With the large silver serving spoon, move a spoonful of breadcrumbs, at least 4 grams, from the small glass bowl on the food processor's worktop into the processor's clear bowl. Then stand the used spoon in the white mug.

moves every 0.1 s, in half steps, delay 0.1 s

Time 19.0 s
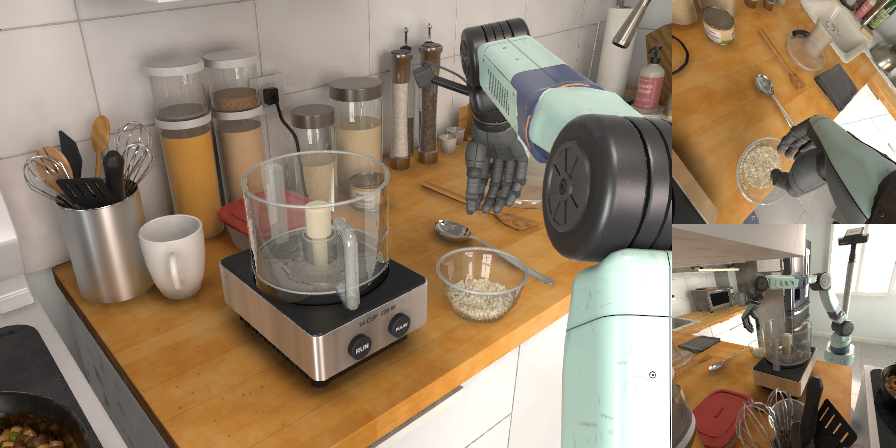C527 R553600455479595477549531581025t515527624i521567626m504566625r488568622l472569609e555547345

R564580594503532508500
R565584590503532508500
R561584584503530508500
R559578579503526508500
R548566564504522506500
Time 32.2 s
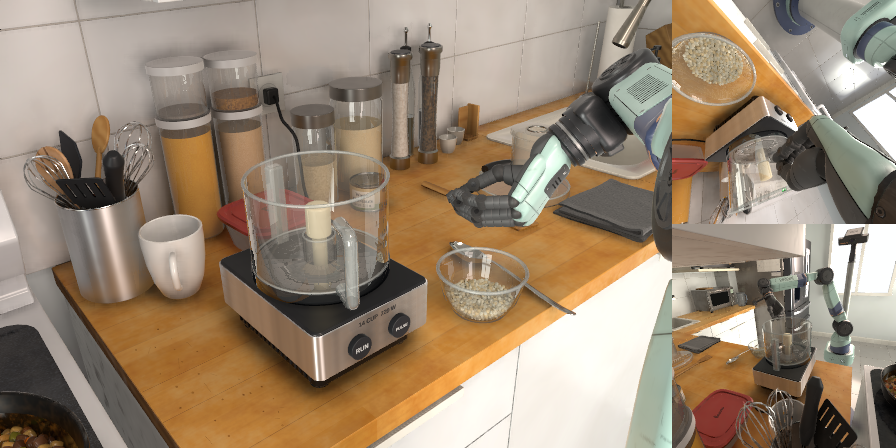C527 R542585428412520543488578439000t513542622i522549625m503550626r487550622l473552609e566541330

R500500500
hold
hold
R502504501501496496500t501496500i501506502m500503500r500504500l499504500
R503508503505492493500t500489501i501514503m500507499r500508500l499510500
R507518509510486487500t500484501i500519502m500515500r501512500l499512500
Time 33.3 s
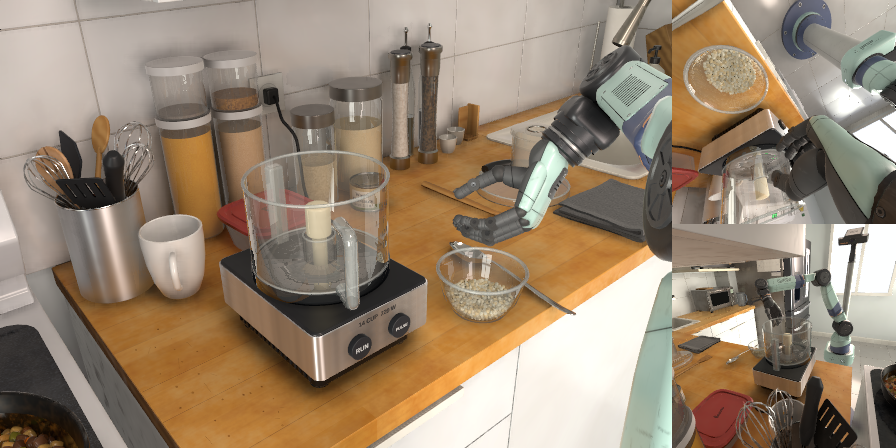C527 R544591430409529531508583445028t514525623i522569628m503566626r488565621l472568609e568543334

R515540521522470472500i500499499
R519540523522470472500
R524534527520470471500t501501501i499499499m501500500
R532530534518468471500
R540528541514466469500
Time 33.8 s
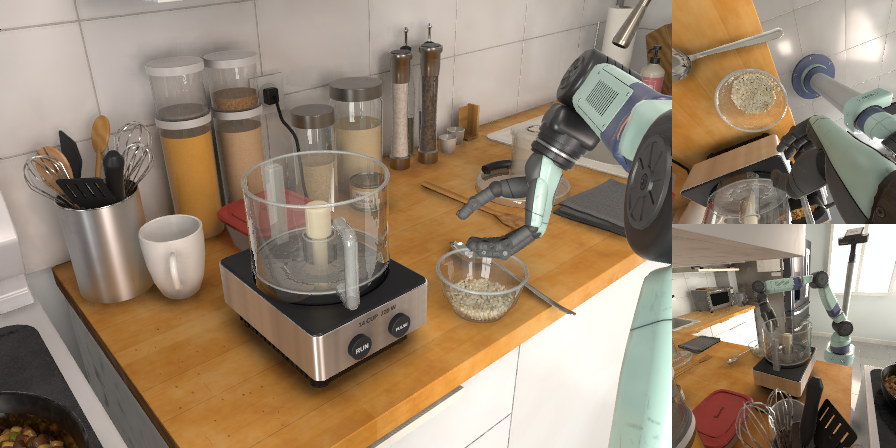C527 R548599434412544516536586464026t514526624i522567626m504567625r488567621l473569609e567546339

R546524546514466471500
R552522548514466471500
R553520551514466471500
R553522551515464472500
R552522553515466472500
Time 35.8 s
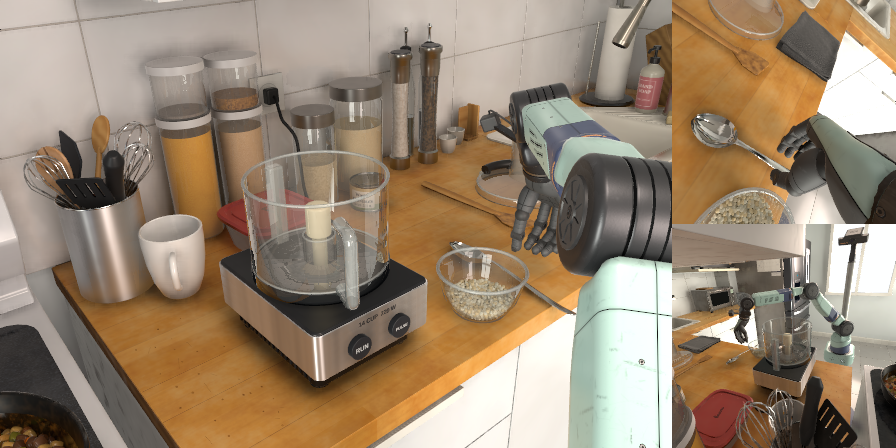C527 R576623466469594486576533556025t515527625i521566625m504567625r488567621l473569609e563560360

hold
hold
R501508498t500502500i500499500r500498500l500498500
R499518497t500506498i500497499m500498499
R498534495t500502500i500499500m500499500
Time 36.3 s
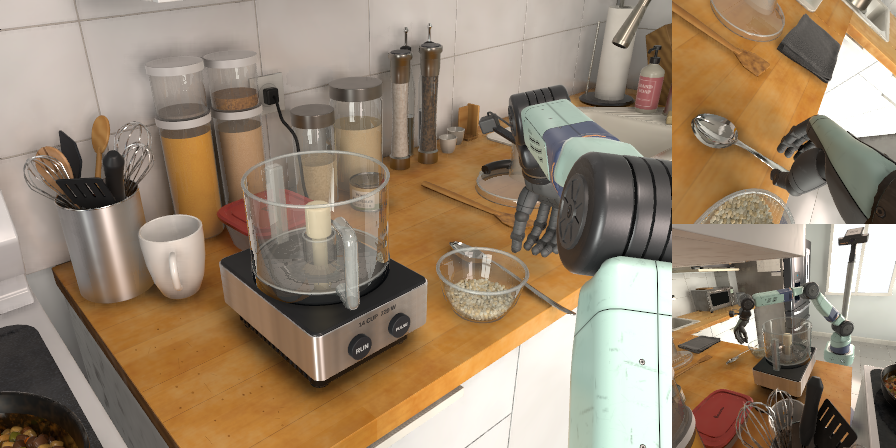C527 R576624466470594486576533556023t515528624i521565625m504567625r488566621l473568609e563560359

R496548494i500499500m500498500
R496556494500502500500
R497556497
R497546497
R497536497
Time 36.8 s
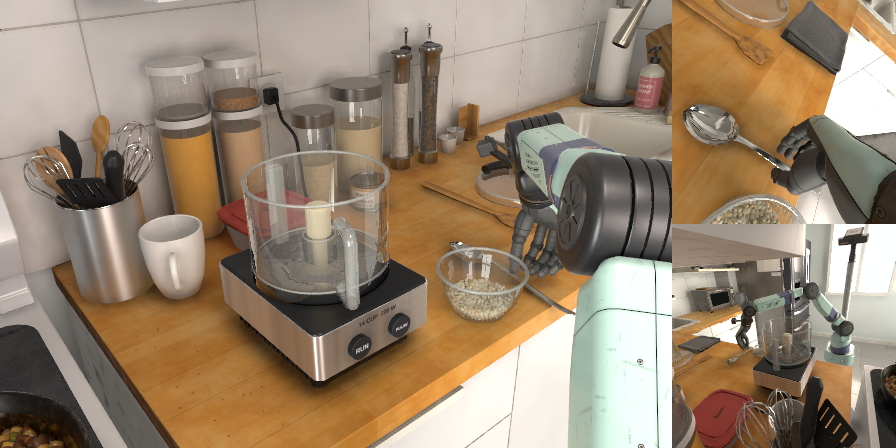C527 R575634465469594487576533556021t515529625i521564625m504565625r488565621l473567609e563560359

R495522496
R493514495
R491508494
R491504494
hold
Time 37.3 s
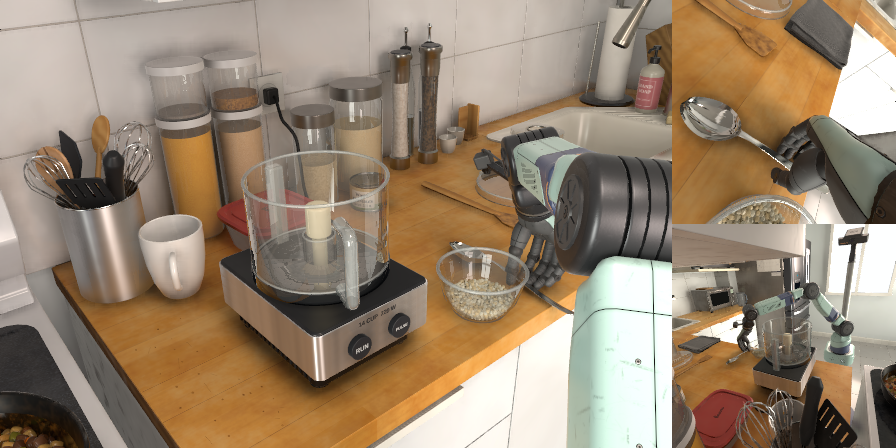C527 R574638464470594487576532556021t515529625i521564625m504564625r488565621l473567609e563560359

R495504496m499501500
hold
hold
Ri501501501m500501501
hold
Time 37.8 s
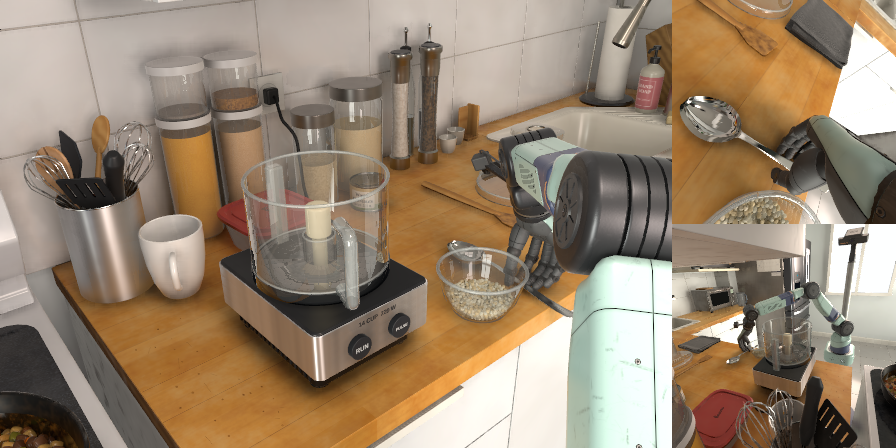C527 R573638463470594487576532556021t515529625i521564625m504564625r488565621l473567609e562559359

hold
Ri500502500
Rt500506500i500495500m500496501r500495500l500495500
Rm500495500
Rt500506500i500495500m500495500r500495500l500495500
Rt500506500i500494500m500495500r500495500l500494500
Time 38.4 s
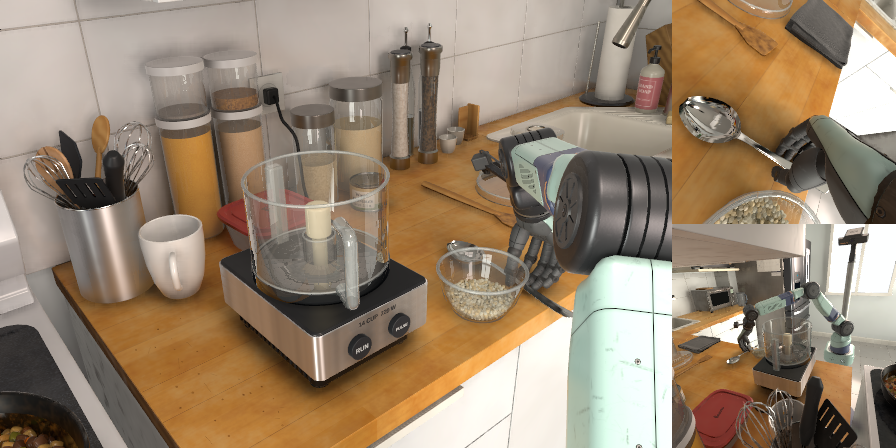C527 R573638463470594487576532556013t515533625i521560626m504561626r488562622l473564609e562559359

Rt500506500i500494500m500495500r500495500
Rt500501499i500494500m500495500r500501500l500494500
Rt500505498i500498499m500499499r500499500l500493500
Rt501510497i499497499m500499499r500498499
R500500500t501515496i499496498m500499499r500498499
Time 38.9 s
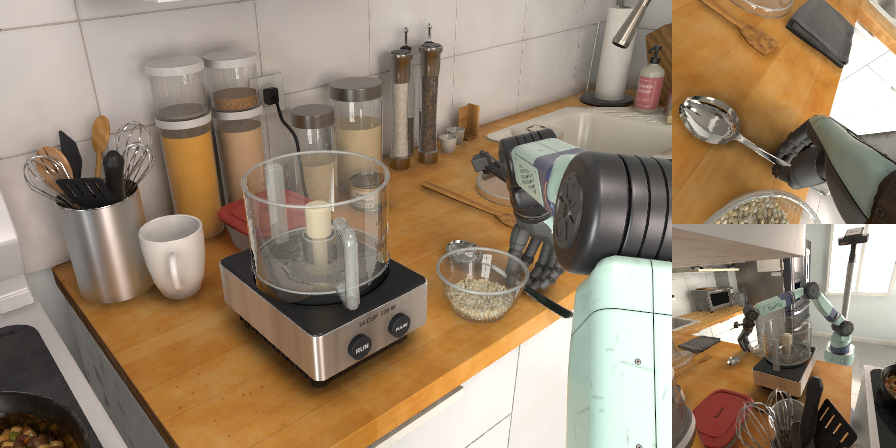C527 R573638463469594487576533556006t515534625i521554626m504556626r488559622l472556610e562559359

Rt502515496i499495498m500497499r500498499
hold
Ri500494497m501496498
R500500500t501509497i500494498r500497499l500499500
R500498500
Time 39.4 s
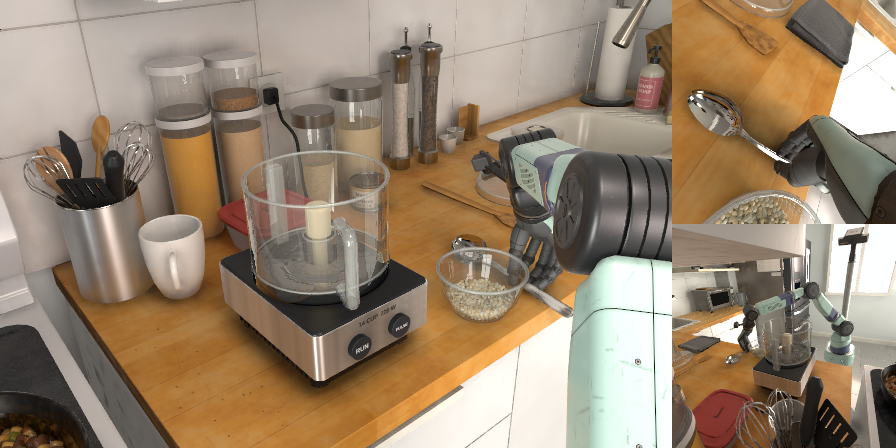C527 R573638463469594487576533556000t515540624i521554625m504556625r487559622l472552609e562559359

R501494498m500497499
R501492498
R501488498
R503488499
hold
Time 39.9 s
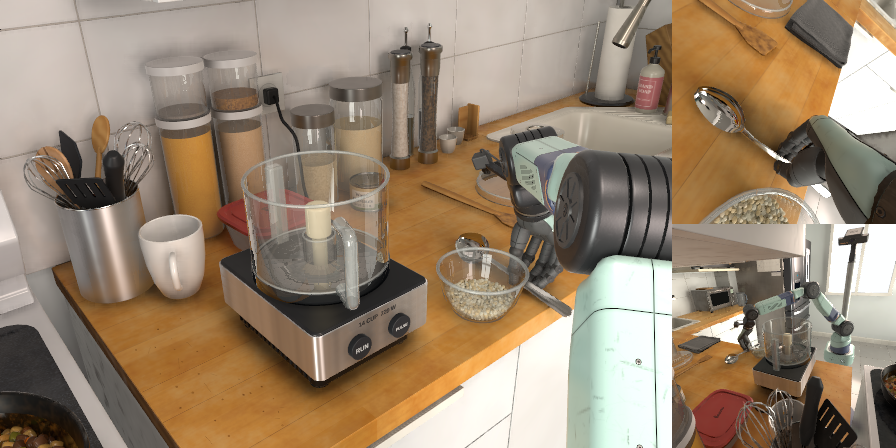C527 R573637463469594487576533556000t515540624i521554625m504555625r487557621l473550609e562559358

R502494501
R500496500t500510497i499493497
hold
hold
hold
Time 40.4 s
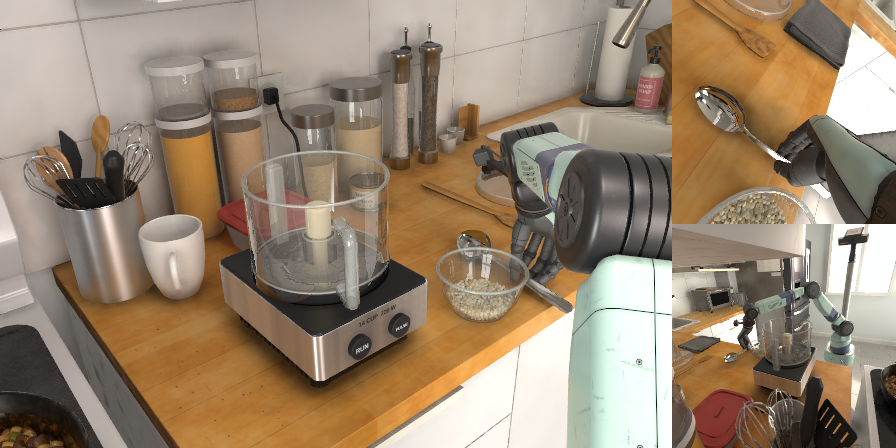C527 R573636463470594487576533556000t515540624i521554625m504555625r487557621l472550609e562558358

Rt500513495i500490496m500496498
R500496500t502524489i499484493m500493496r501498499
R500492500t504533482i499479490m500490495r501496499
R502484501499500502500
R504470500i499478489
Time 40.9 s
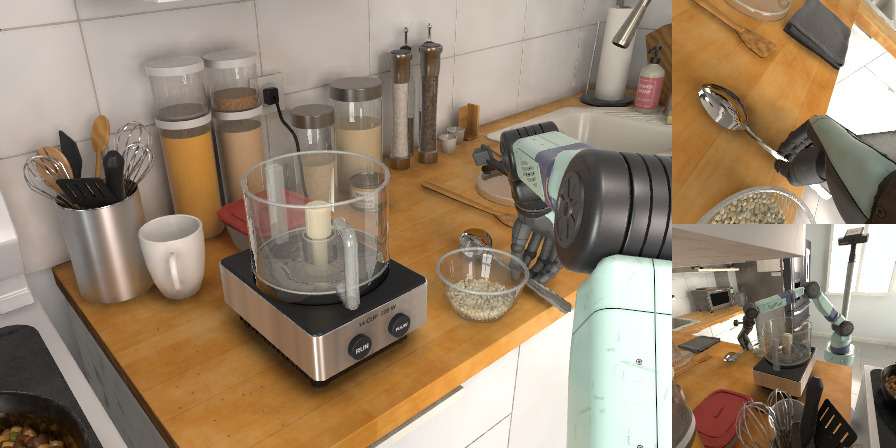C527 R573635463470594487576533556000t515542624i520554625m504554624r488556621l472550609e562558358

R507454498499502504500i500477488l501499499
R509432499497504507500t503530483r500499500
R510418495496506511500m502493496
R510418491492510516500
R505428483489514522500
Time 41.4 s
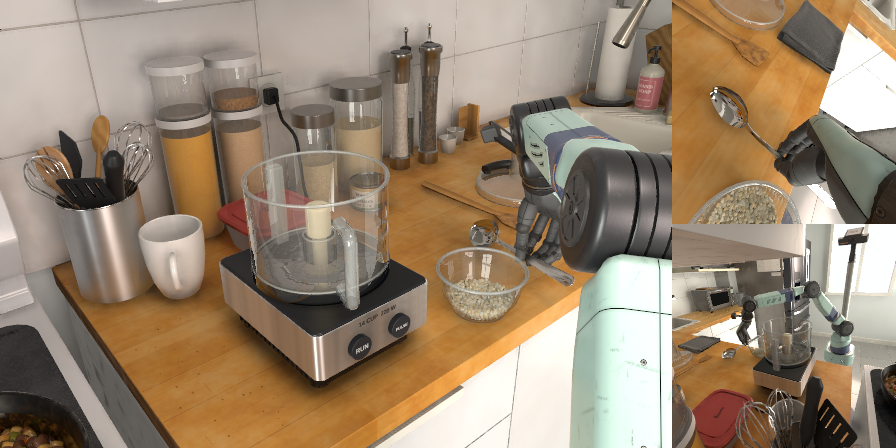C527 R575625462466593486576536554000t516543623i521555626m503553624r488553620l473550609e563558358

R499446474487518527500
R494458465485522533500
R489470461483524536500
R486474460485526539500t501529484i498476488r500499500l499500500
R486478460485526539500
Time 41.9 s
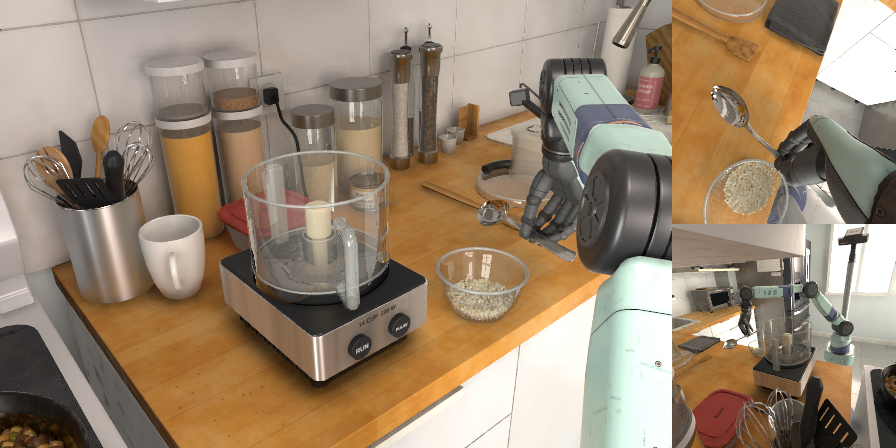C527 R574613457446583483573555539000t516543623i521555626m505553624r488553620l473550609e567559357

R486478460486526540500e536490475
R486478460488526541500r500498499l500499500e535488471
R484478459491526539500e534482464
R483478461491526539500
R480478462491526539500
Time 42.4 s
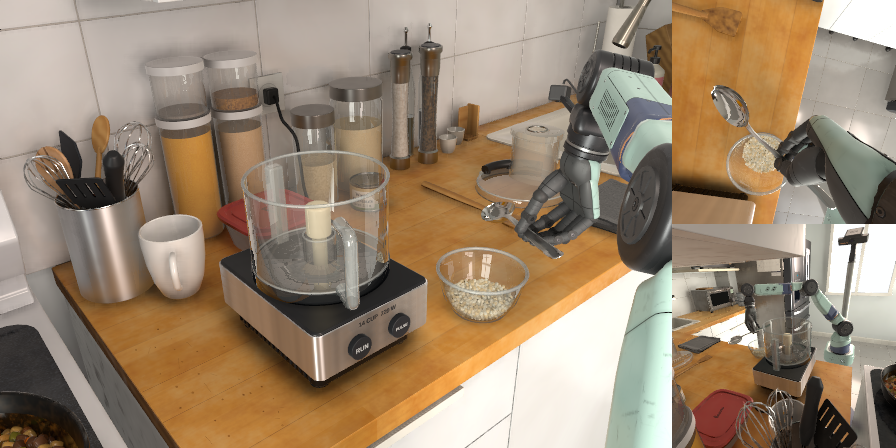C527 R569607449422562489560578520000t516543623i521555626m505553624r488552620l472550609e574556352

R479476461488528536500
R472474461486528531500
R466472461480528524500t500529485m500493497l501499500
R460470460473528519500
R454468463467530517500
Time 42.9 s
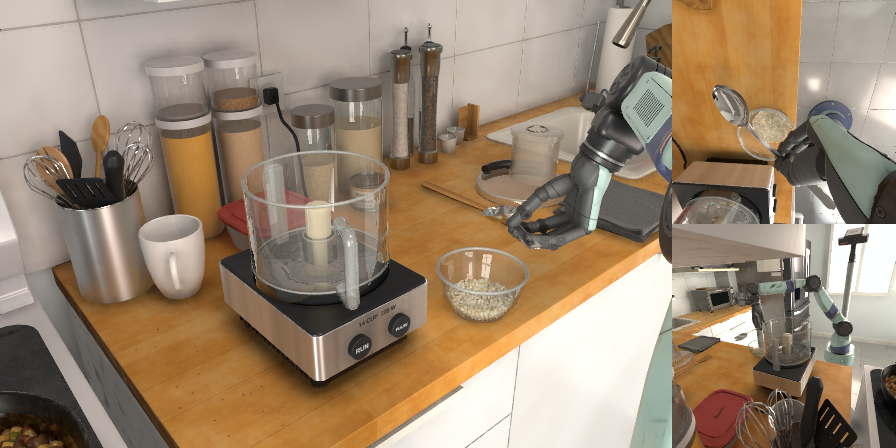C527 R564601441409541502541591501000t516543623i521555626m505553624r488552620l473550609e577551343

R454468465466530517500
R455468467466530517500
R456470470466530517500
R457470472467530517500
R459472473469530520500
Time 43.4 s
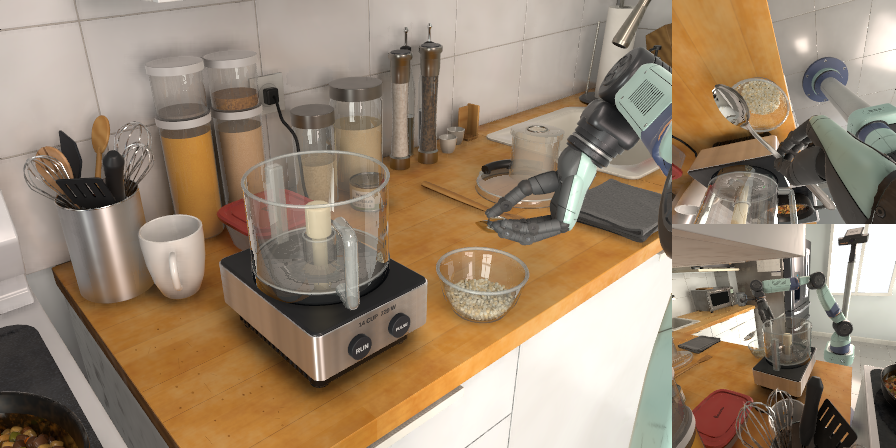C527 R554594434406531515526592471000t516543623i521555626m505553624r488552620l473549609e573547339

R462472476469530520500
R466474478470530522500
R467474480470530522500t499529485r500498499
R469476481472532523500
R472480483472530521500
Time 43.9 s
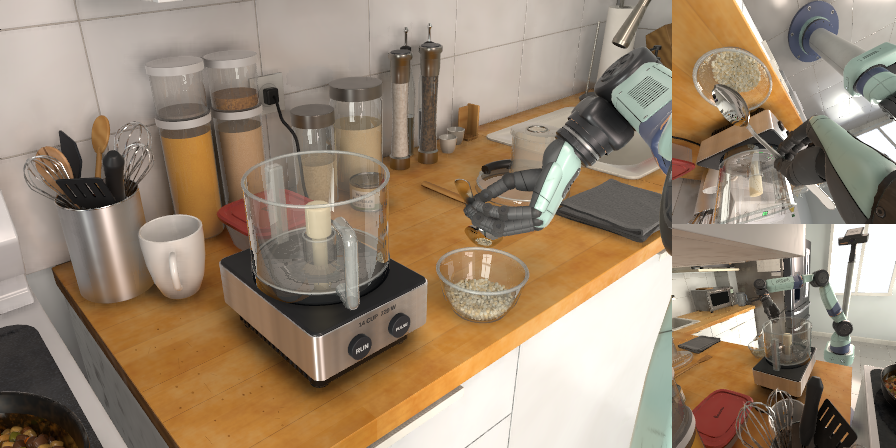C527 R546588429407522530503585447000t516543623i521555626m505553624r488552620l473549609e571543334

R478482485477528519500
R485486490482520514500
R490490494487514510500
R494496498493508506500
hold
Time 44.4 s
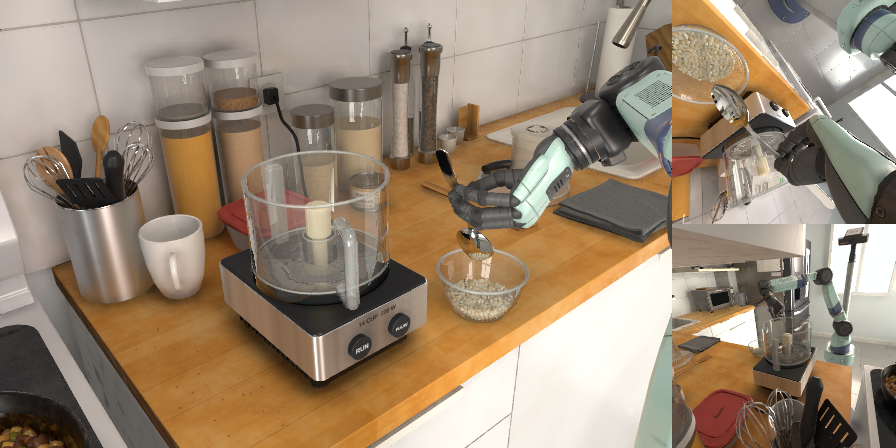C527 R541584427412516544481574435000t516542624i521554626m505553624r488551620l473549609e569541329

hold
Rt498529485i498476488m500494498r501497499l499500500
hold
hold
R502506501499500502500l500501500
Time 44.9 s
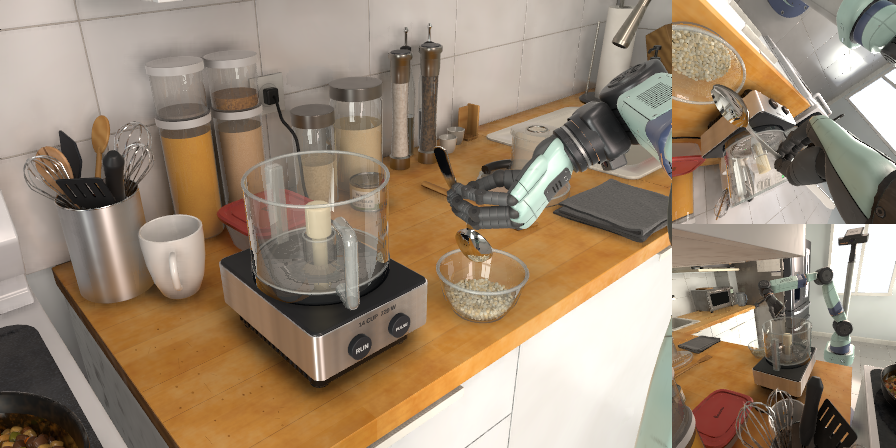C527 R541584427412516545480573435000t515542624i521554625m505553625r488551620l472549609e569541329

R504516501497498503500
R507534503494498504500e519512516
R511548504493496506500
R513558505491496507500
R510562506491496507500
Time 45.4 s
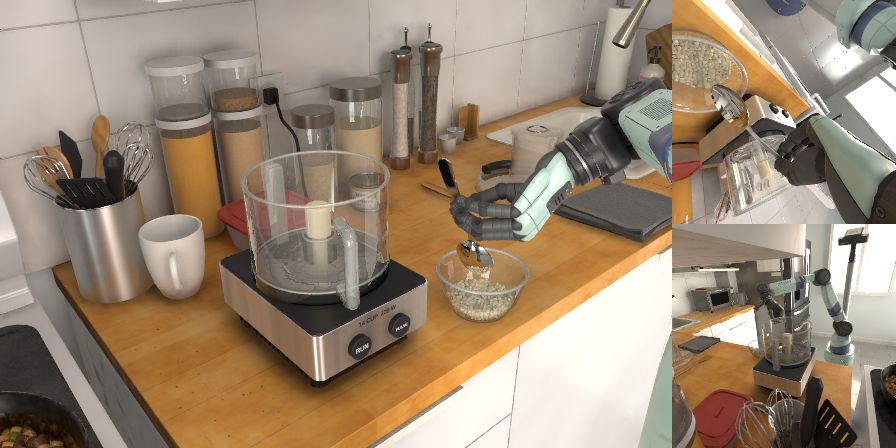C527 R542590428411514543479571432000t515542624i521554625m505553625r488551620l472550609e571542331

R509562506491498505500
R505560504
R504552501500500500500
R502548501506498496500
R501542498514496491500
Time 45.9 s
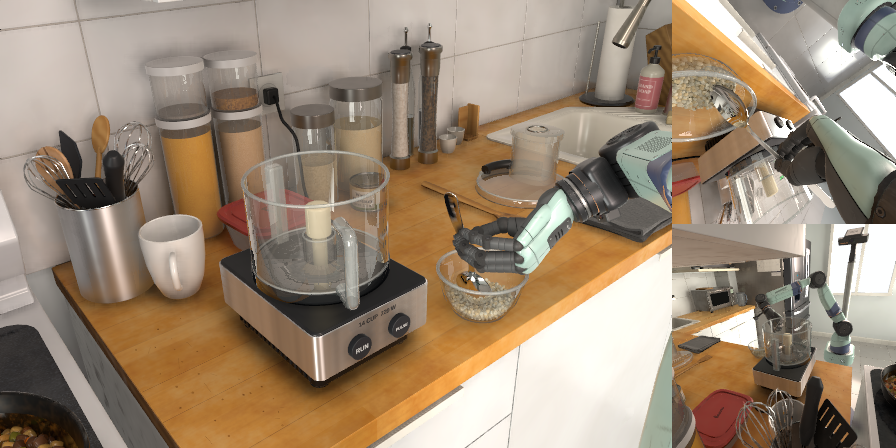C527 R544602428410513541478567429000t515542624i521554625m505553625r488551620l472550609e575546336

R499538497523494485500
R498534495529494481500
R500534496531494480500
R500534496531494480500
R501534496531494480500
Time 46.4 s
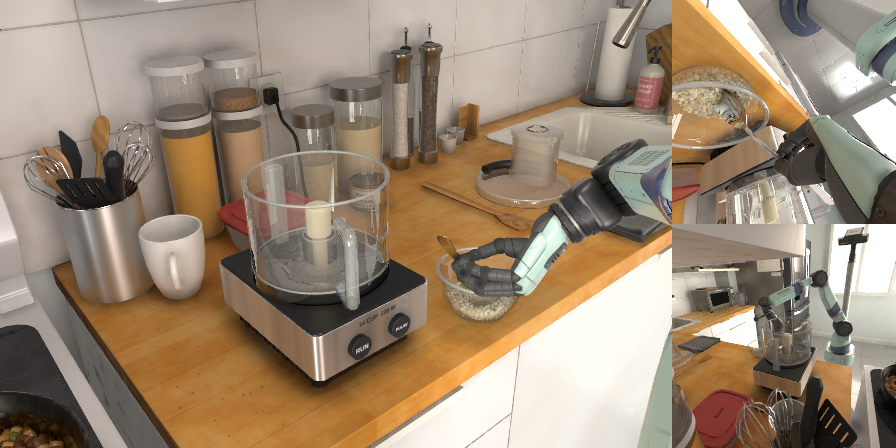C527 R544610428410516540488581442000t515542624i521553625m505553625r488552620l472550609e573544334

R503534497532496478500
R503532497534496479500
R501528496534496479500
R500522494533496481500
R499518491533498481500
